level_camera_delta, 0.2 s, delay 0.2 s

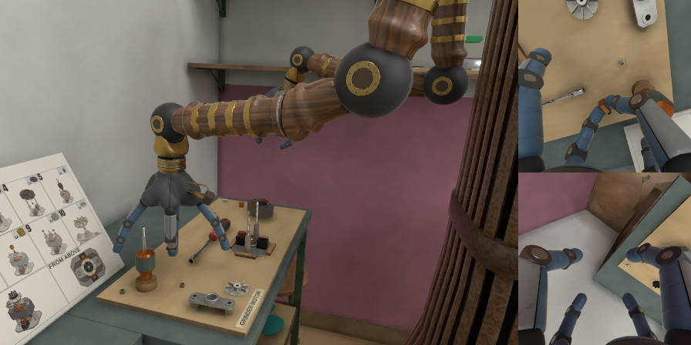R 43 225 1282, -33 91 26, -51 7 -86, 104, tips 0 -62 179, 62 0 179, 0 62 179, -62 0 179. L -179 397 764, -1 100 0, 14 0 -99, 9, tips 0 14 178, 118 0 176, -1 -14 178, -119 0 176. Base. Camera 471, 1 27 96, 100 -4 0

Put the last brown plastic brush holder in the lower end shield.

R500500500500500500499t500500500i500500500m500500500r500500500 L543431526499507499491t500491495i498500501m502514492r503500502 B500500500
